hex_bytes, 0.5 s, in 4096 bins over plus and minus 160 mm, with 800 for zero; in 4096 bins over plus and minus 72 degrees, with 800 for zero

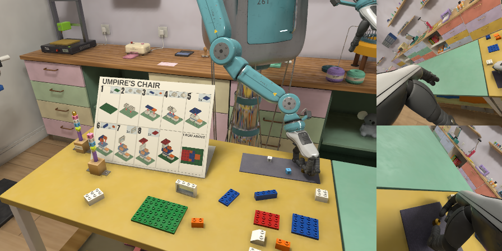R 361 572 706, 0 100 0, 29 0 -96, 14, tips 17 27 106, 17 67 108, 6 44 74. L 558 231 861, 0 100 0, -32 0 95, 96, tips 15 12 123, 21 -106 124, 4 -106 125. Base. Camera 580, -1 49 87, 100 2 0

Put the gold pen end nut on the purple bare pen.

801805844800800800EC180D83B80080D7C6801800800800800800800800800800000800800800800800800800800800800800800
